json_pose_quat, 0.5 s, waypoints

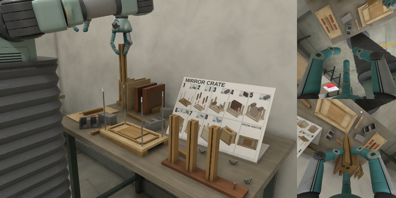R 527 -112 1194, -1 0 -100, 8 100 0, 23, tips 0 -17 145, 18 10 145, -18 10 146. L 445 77 1302, 0 0 -100, 0 -100 0, 34, tips 0 25 147, 22 -13 147, -22 -12 147. Base. Camera -262 -898 1261, 75 60 -26, 62 -78 -1
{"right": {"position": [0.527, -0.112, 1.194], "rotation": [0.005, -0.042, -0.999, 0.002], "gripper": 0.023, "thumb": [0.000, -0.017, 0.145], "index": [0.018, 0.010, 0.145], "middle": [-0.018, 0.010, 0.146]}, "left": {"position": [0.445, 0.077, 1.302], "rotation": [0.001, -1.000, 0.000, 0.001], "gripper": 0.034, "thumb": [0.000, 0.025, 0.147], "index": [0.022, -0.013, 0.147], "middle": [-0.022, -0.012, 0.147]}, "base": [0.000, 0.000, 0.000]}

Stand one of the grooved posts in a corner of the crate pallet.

{"right": {"position": [0.527, -0.112, 1.182], "rotation": [0.005, -0.042, -0.999, 0.003], "gripper": 0.008, "thumb": [0.000, -0.015, 0.144], "index": [-0.003, 0.007, 0.136], "middle": [0.003, 0.006, 0.136]}, "left": {"rotation": [0.000, -1.000, 0.000, 0.000], "index": [0.021, -0.012, 0.146], "middle": [-0.021, -0.013, 0.146]}}
